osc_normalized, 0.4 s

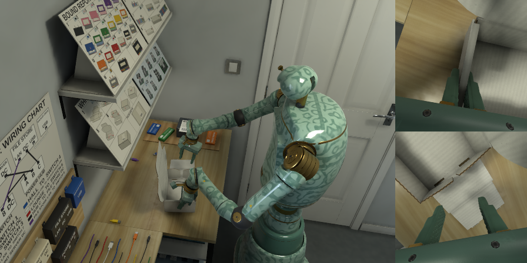R 524 -131 113, 16 3 -99, 95 -29 14, 55. L 516 132 50, 34 5 -94, 11 -99 -1, 9. Base. Camera 360 1272 1375, 7 -79 -61, -99 -12 5

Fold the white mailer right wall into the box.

[-0.004, -0.396, -0.068, 0.156, -0.083, -0.899, 0.58, 0.002, -0.023, -0.001, -0.033, -0.001, -0.064, 0.99, 0.000, 0.000, 0.000]
